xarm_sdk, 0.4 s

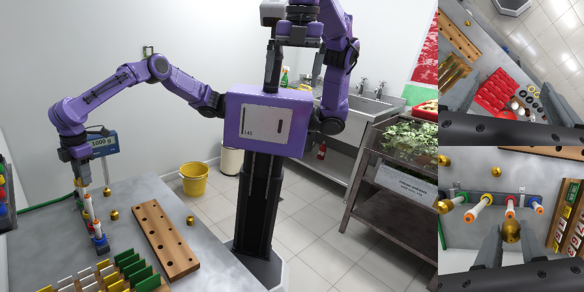R 569 -495 241, -1 0 -100, 37 93 0, 29. L 461 74 581, 0 0 -100, 0 100 0, 94. Base. Camera 1106 76 704, -87 -23 -44, -28 96 4
right.set_servo_cartesian([569.1, -495.0, 241.5, -179.9, -0.3, 158.2])
right.set_gripper_position(266)
left.set_servo_cartesian([460.8, 73.6, 580.8, 180.0, 0.0, -180.0])
left.set_gripper_position(850)
base.move(0.0, 0.0, 0.0)

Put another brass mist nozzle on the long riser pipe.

right.set_servo_cartesian([565.3, -494.8, 225.3, -180.2, 5.0, 157.7])
right.set_gripper_position(226)
left.set_servo_cartesian([459.5, 73.4, 581.2, 180.0, 0.0, -180.0])
